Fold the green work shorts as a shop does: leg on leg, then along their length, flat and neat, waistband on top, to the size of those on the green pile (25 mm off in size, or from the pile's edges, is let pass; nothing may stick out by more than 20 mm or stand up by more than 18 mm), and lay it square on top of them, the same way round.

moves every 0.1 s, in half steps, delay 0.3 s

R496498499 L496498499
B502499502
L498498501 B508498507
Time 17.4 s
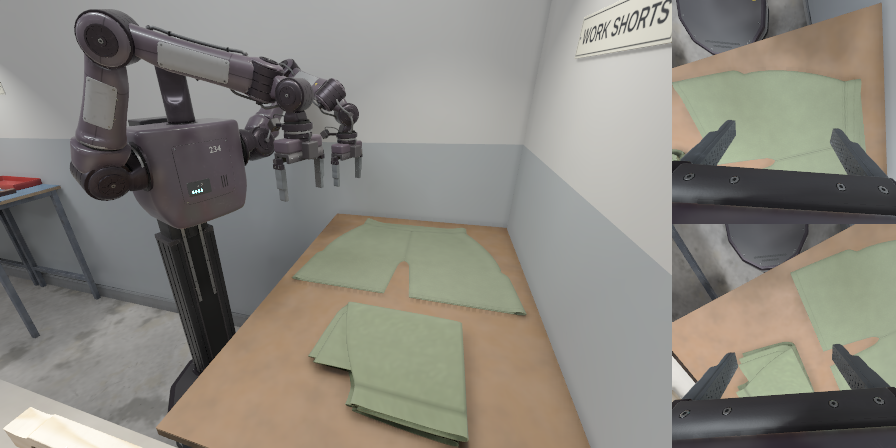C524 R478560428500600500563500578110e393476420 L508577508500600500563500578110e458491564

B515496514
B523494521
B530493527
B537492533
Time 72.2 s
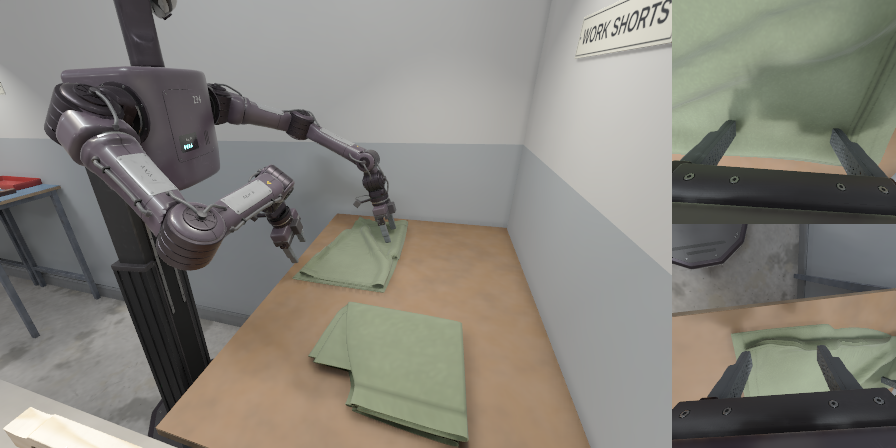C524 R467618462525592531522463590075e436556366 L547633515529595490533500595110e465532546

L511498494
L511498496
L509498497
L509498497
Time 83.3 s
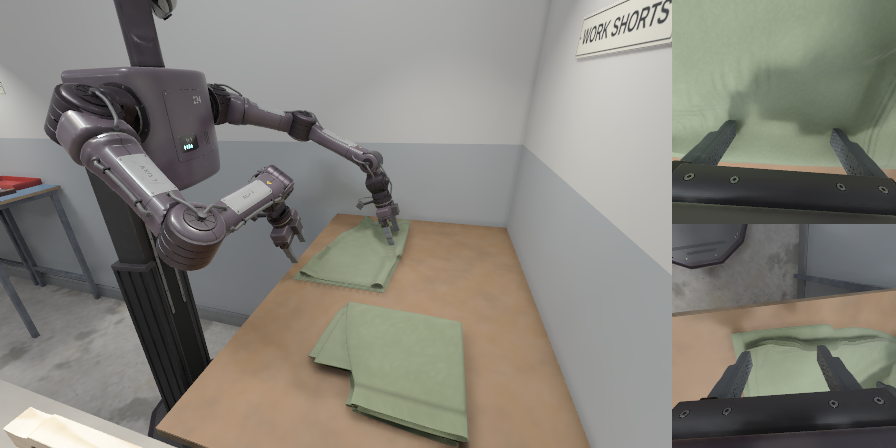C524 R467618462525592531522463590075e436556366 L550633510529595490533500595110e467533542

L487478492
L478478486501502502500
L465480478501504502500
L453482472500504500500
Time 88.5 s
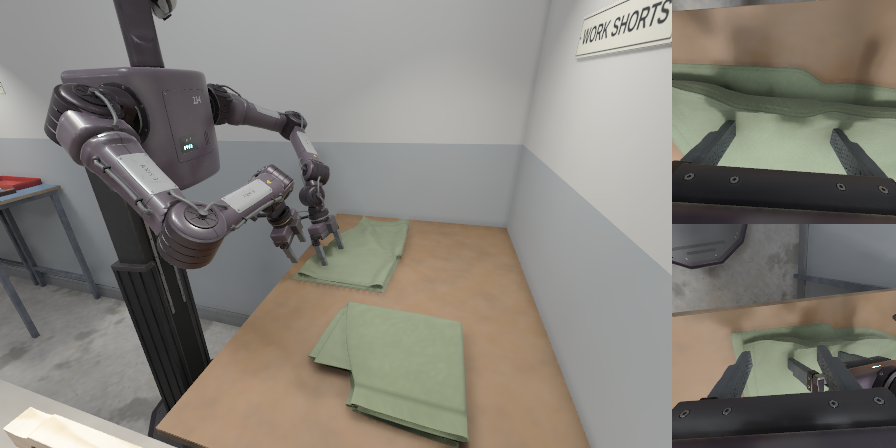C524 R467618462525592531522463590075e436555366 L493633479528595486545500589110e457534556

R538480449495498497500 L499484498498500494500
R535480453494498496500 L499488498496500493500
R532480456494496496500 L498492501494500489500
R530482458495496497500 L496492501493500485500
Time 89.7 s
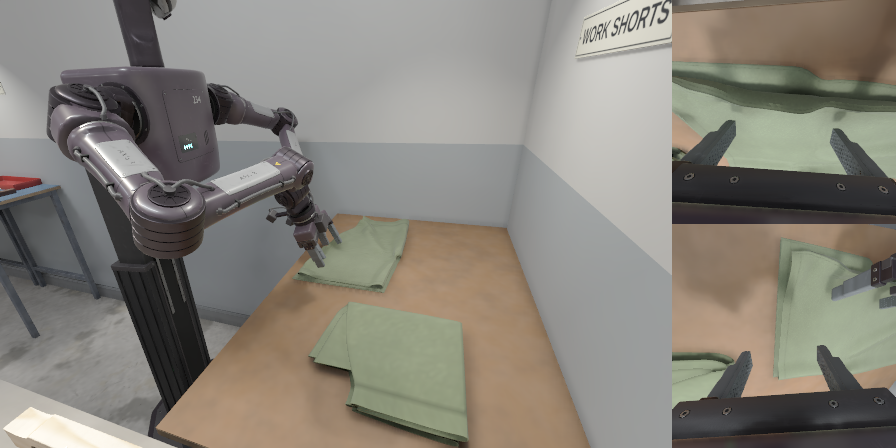C524 R488607436529593522513473595075e436543353 L492628480548584475546500589110e447532566

R513488477495498497500 L490492501492500482500
R511488477494498496500 L491492503492500482500
R510488480494496496500 L491494503490500482500
R509490482495496497500 L492494503490500482500
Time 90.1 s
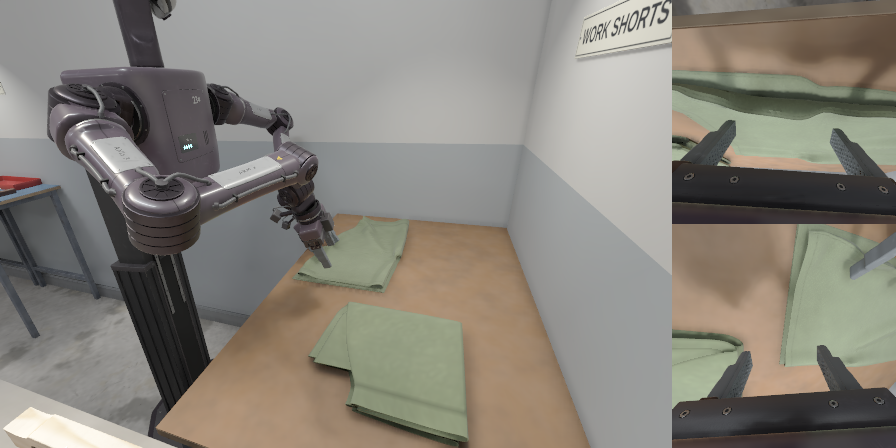C524 R492604430530593519510477597075e436540351 L490627481559575469547500588110e443532569

R508490485495498497500 L492496503492500484500
R504490488 L494500500493500485500
R501492491 L494506500494500487500
R500496494 L494512500494500489500
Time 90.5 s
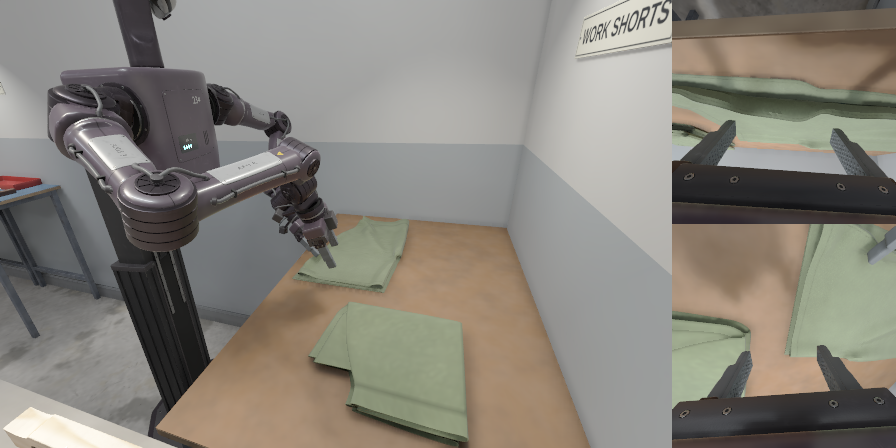C524 R495602426532593516508480598075e436538350 L488626482568564464547500588110e440535569

L494514500494500489500
L494510500
L492508501498500494500
L492504501
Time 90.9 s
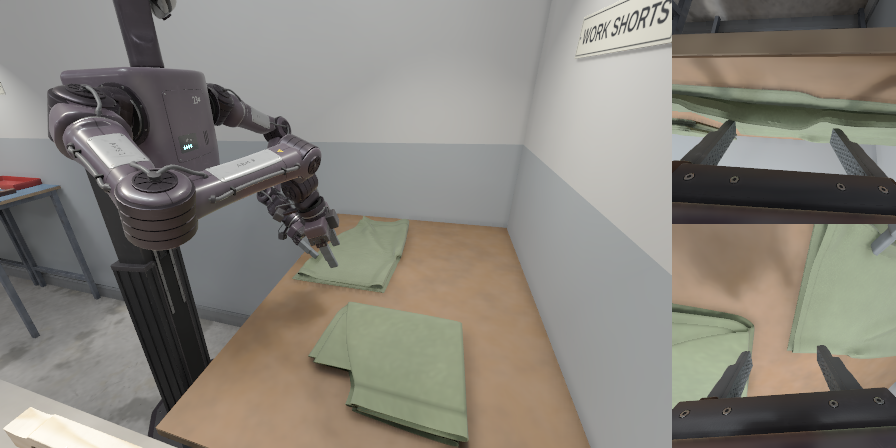C524 R496601424533593515507481598075e436537349 L487628482573556461547500588110e440539567

L491502503
L492502503
L492502503
L492502501
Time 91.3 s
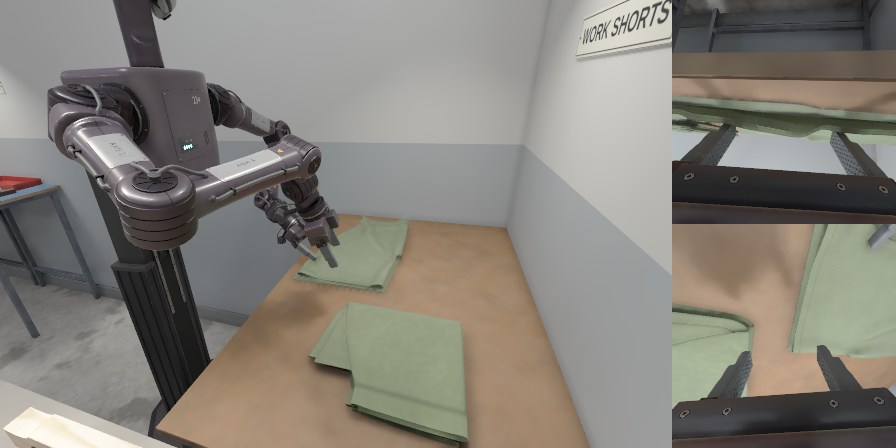C524 R496601424533593515507481598075e436537349 L486629482575553460547500588110e440543566

L490504501
L489506504
L489506504
L491504503
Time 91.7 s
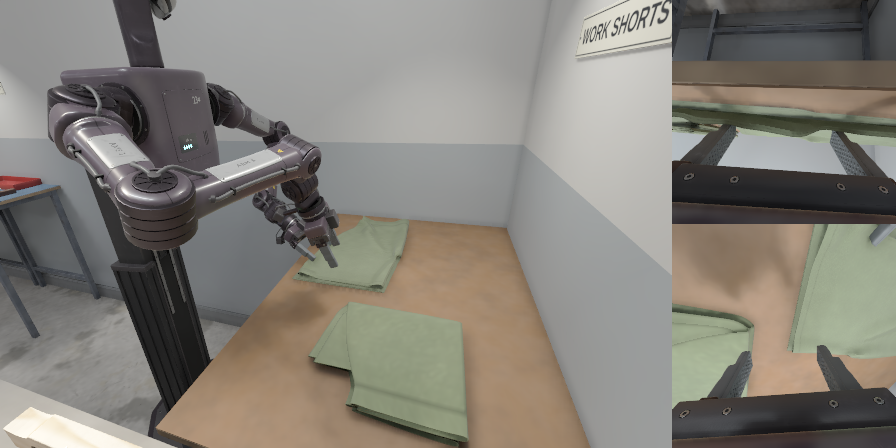C524 R496601424533593515507481598075e436537349 L484630483575553460547500588110e439543566

L492504501
L494504500
L494502500
L496500499
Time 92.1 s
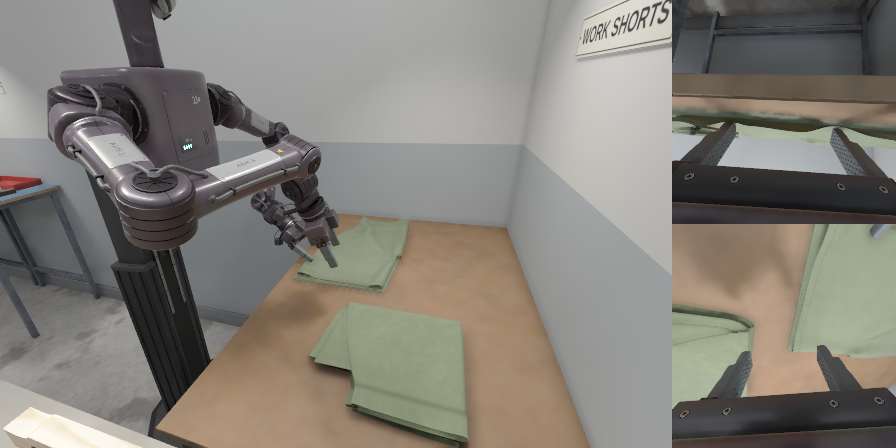C524 R496601424533593515507481598075e436537349 L482632484575553460547500588110e439544566

hold
L497500499
hold
hold
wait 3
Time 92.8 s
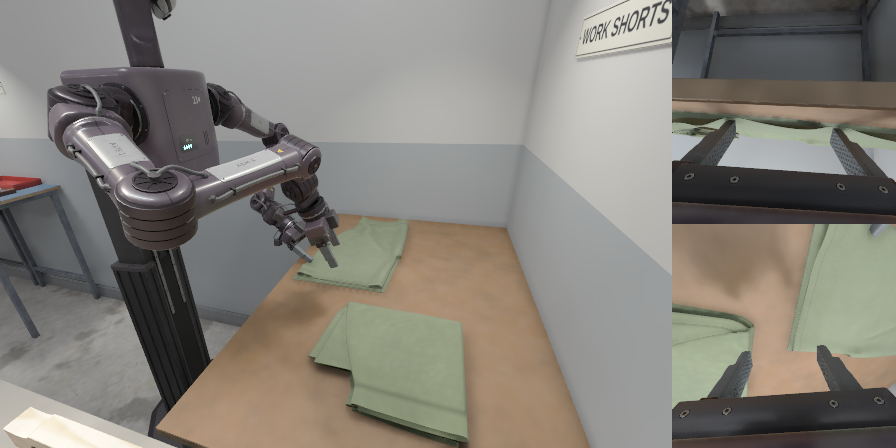C524 R496601424533593515507481598075e436537349 L482632484575553460547500588110e439544565

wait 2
L503492501501500504500
L508484504504500507500e506474511
L511476507504500507500e505464515
L513474506505502509500
L513474506505502509500
L513474506505502509500
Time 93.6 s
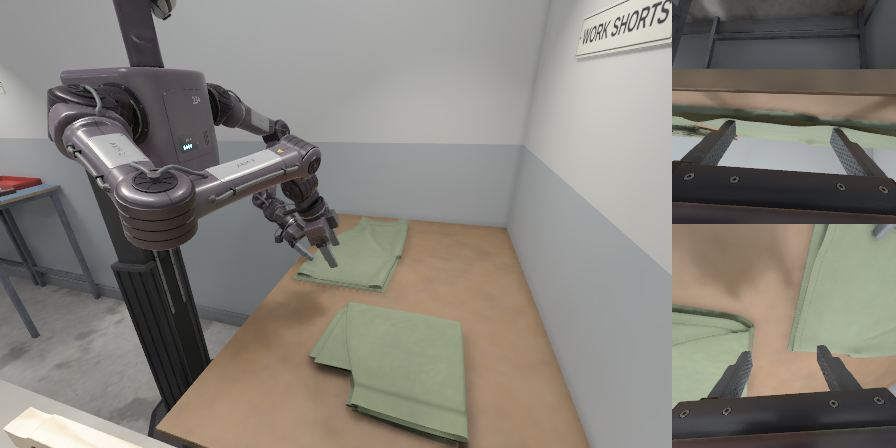C524 R496601424533593515507481598075e436537349 L483630485573556461547500588110e439542567

L510476505504502507500
L509480503502500506500
L505488503501500504500
R499498498
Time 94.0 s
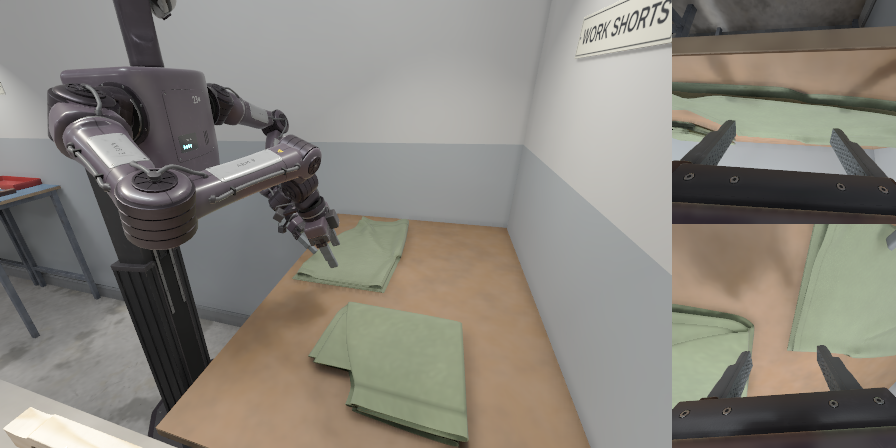C524 R496601424533593515507481598075e436537349 L486625487569562462548500588110e438533571

hold
hold
L520496527500504500500
L542494558500508500500
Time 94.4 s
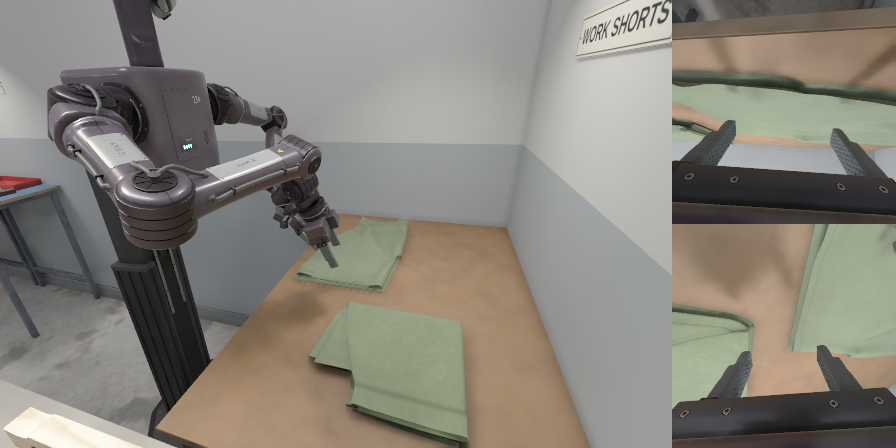C524 R496601424533593515507481598075e436537349 L488623487567564463548500588110e436530573

L551492570500508500500
L547494566500508500500
L543494559500508500500
L540494556500508500500
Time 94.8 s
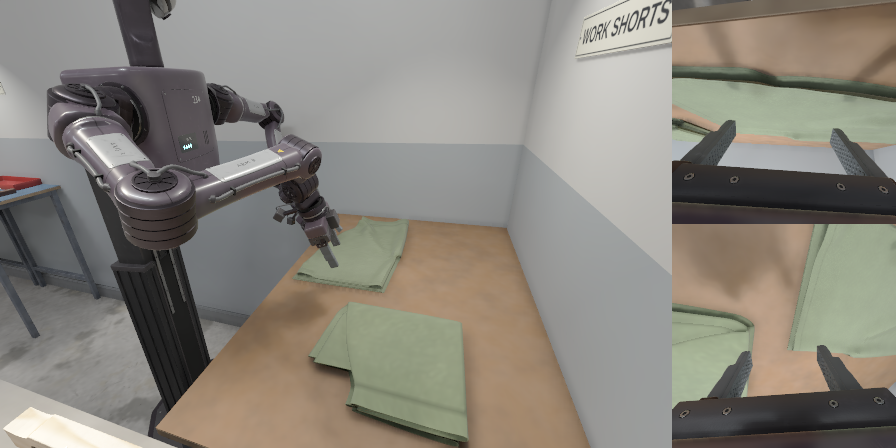C524 R496601424533593515507481598075e436537349 L494622495566564460552500586110e433526575

L538494551502510499500
L533496548502510499500
L530496545500508500500
L526498540500508500500
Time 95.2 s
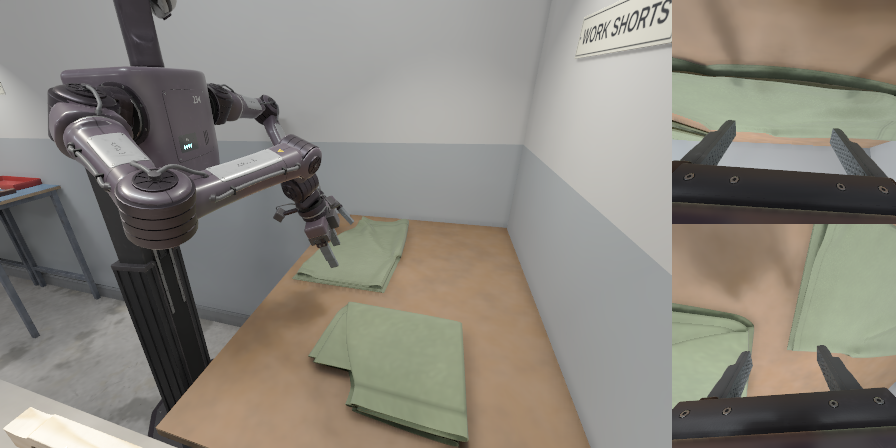C524 R496601424533593515507481598075e436537349 L504621509563564456557500582110e428520578

L524498534500508500500
L521496531500508500500
R497500499 L515496527500508500500
L510498524502508499500
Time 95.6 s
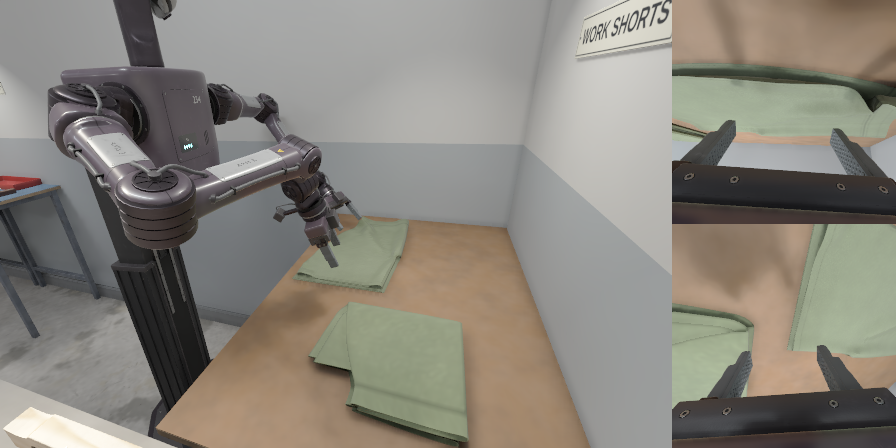C524 R496601424533593515507481598075e436537349 L511621519560564452563500578110e427519579

L506500519502506499500
L504502513500504500500
L502510512
L499520511500502500500
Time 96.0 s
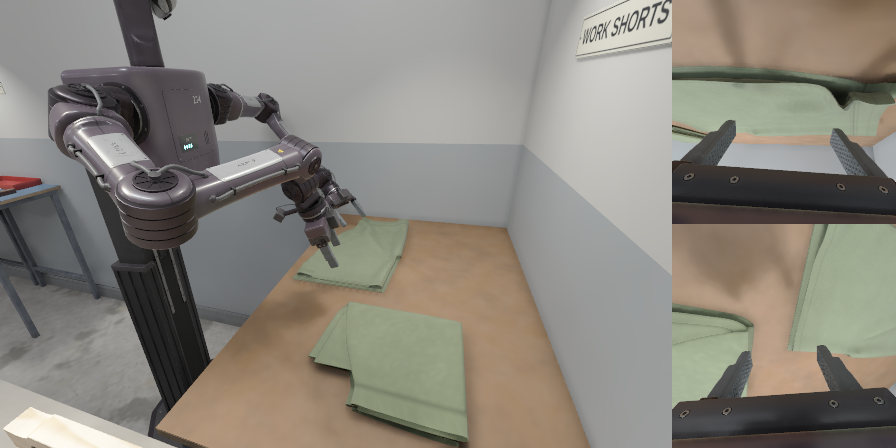C524 R496601424533593515507481598075e436537349 L515621525556565449567500574110e427519579

L499524509
L498524507
L496520506e520508491
L495516504
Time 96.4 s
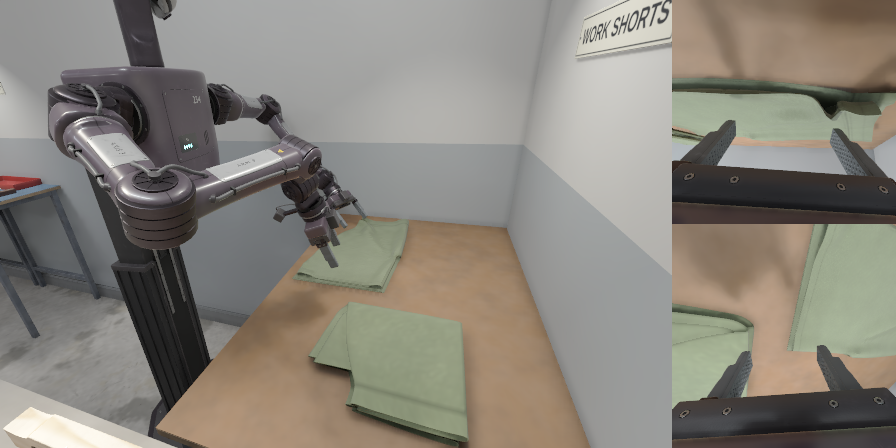C524 R496601424533593515507481598075e436537349 L515624528555564447569500573110e429520578

L496512501
L494514502
L494512502
L494510500
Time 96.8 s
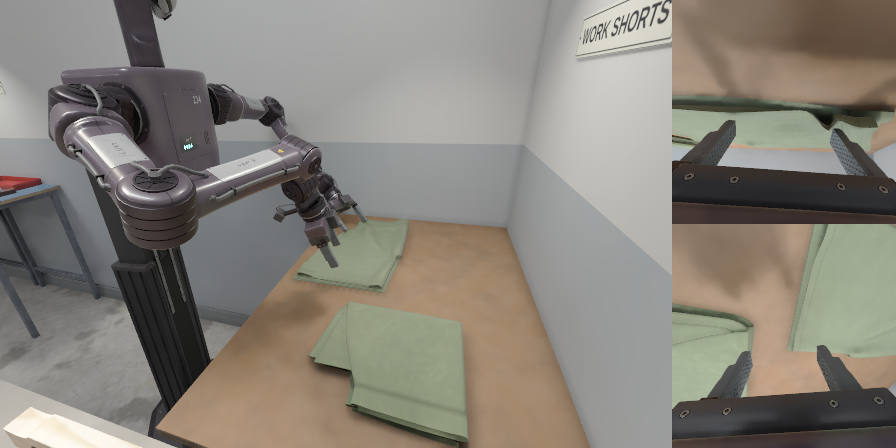C524 R496601424533593515507481598075e436537349 L515629529555564447569500572110e432522577

L496506499
L498504501
L497504499
hold
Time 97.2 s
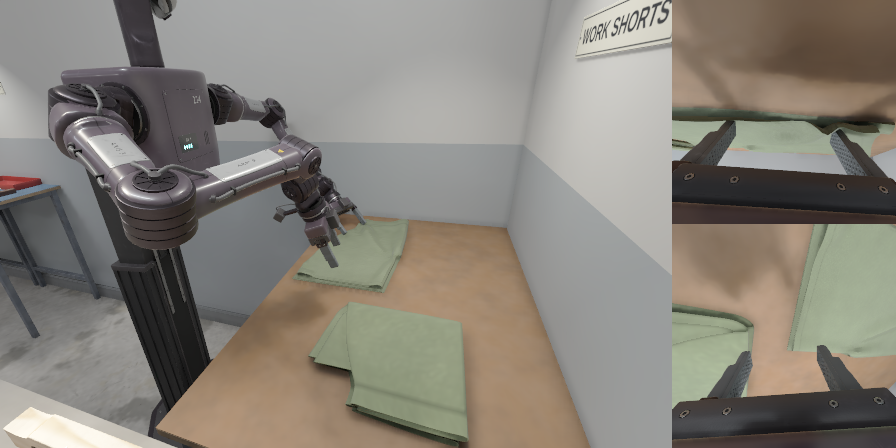C524 R496601424533593515507481598075e436537349 L515632530555564447569500573110e433523576

hold
L497488499
L497476499
L497466499
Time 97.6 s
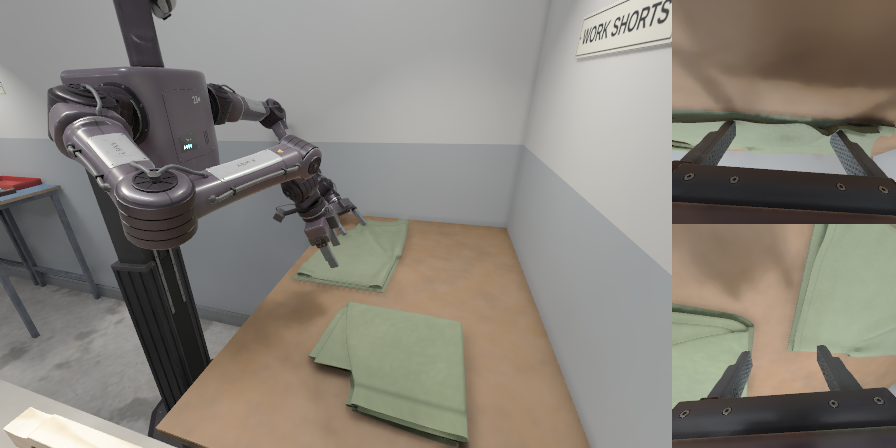C524 R496601424533593515507481598075e436537349 L515632530556564447569500573110e434524576

L497460499500498500500
L496460499504492505500
L491462499509488509500
L485466494511486513500
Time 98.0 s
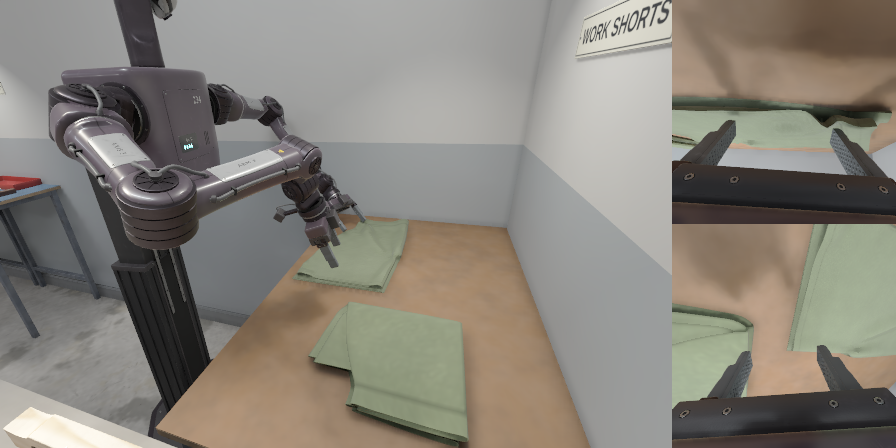C524 R496601424533593515507481598075e436537349 L514627530555565447569500573110e431521577

L482470491511484513500
L480476492510486511500
R497498499 L481482494507490508500
L488490496504494505500
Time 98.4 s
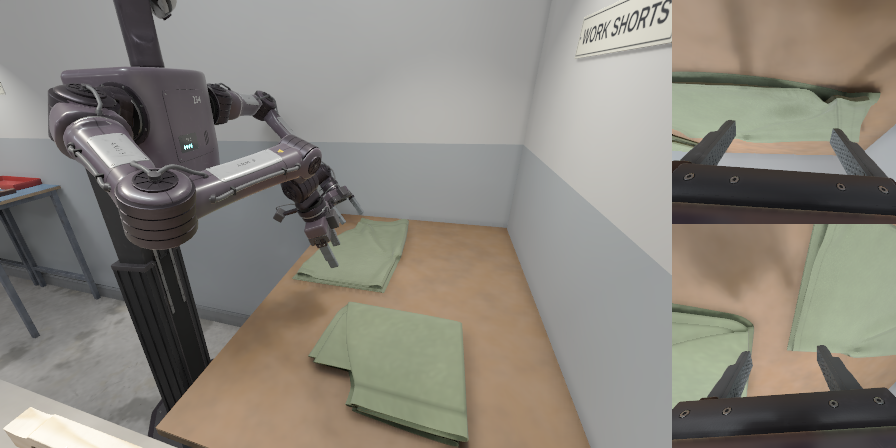C524 R496601424533593515507481598075e436537349 L512620529555572457561501579110e425516580

hold
hold
hold
hold
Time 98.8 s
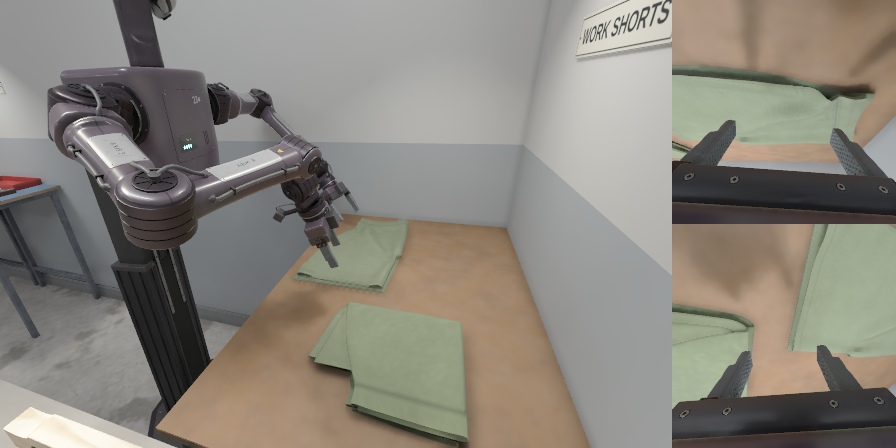C524 R496601424533593515507481598075e436537349 L509617528553577464556500583110e421514581

L497498497
L495500491500502500500
L494502481502506499500
L492504471504508499500
L489508461504508501500
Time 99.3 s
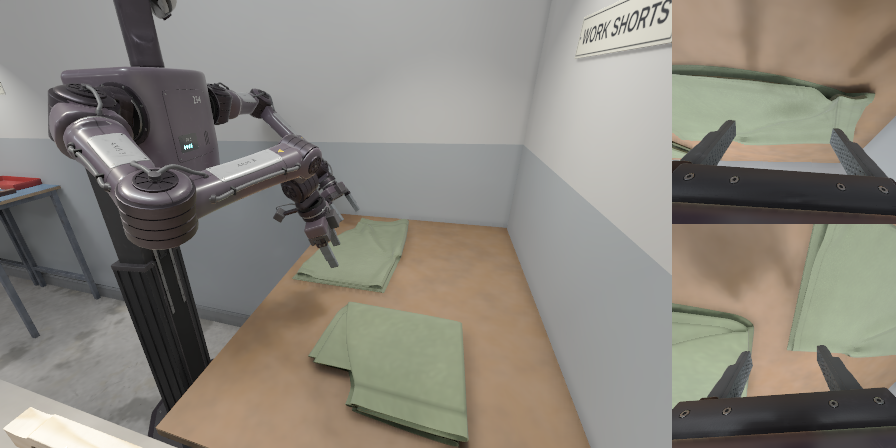C524 R496601424533593515507481598075e436537349 L509617528553577464556500583110e421514581

L485510450504510501500
L481512443504514499500
L476512434504516499500e521524489
L471514427503516501500e521532489
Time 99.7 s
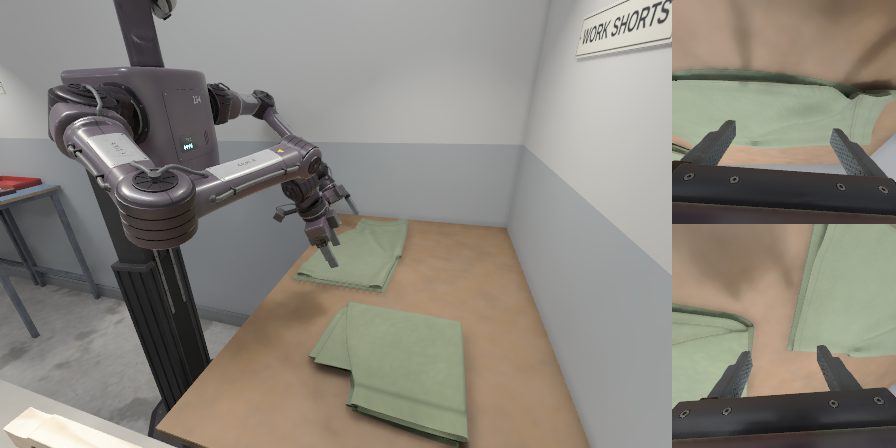C524 R496601424533593515507481598075e436537349 L508619521551578463561498580110e424515580

L465516419503516501500e523532488
L462512411501518497500e525534485
L454510406499518498500e518540485
L449508403500516500500e515548482
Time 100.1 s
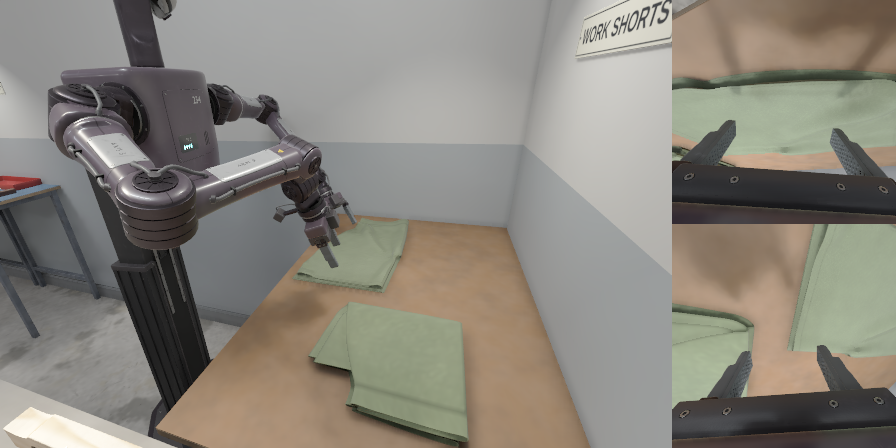C524 R496601424533593515507481598075e436537349 L503622506546579459570496571110e428520578

L444504403498516501500e511552482
L443498405496514499500e502556480
L442494410496512499500e494560481
L440490415494510500500e487560479
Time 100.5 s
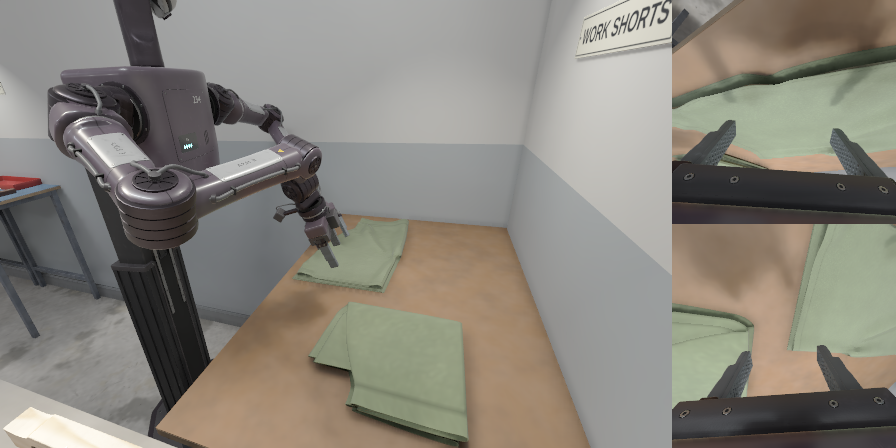C524 R496601424533593515507481598075e436537349 L492625485541579453579496562110e432528575

L442484422493506498500e478560480
L447480431495504497500e470560479
L453478442496502499500e463558479
L459476454494498502500e455552479
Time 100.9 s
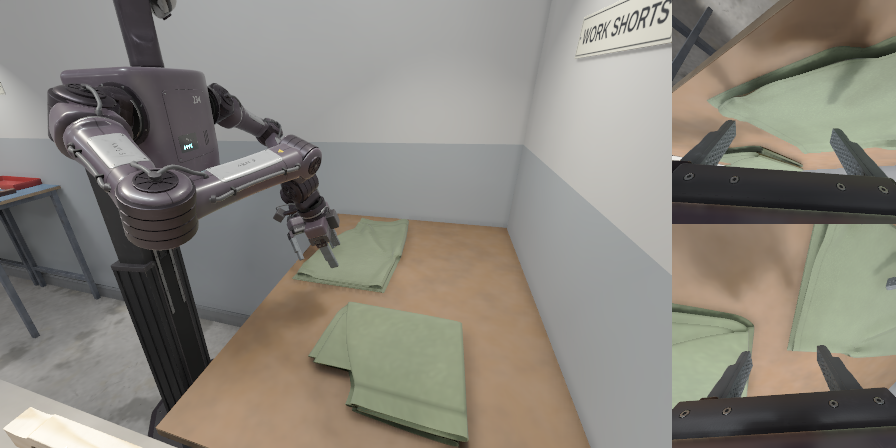C524 R496601424533593515507481598075e436537350 L481624468537577447583498555110e431541571

L466478467496494501500e449548479
L470480479499494503500e445544480
L475480489501492502500e443538481
L481484500501490502500e441530482
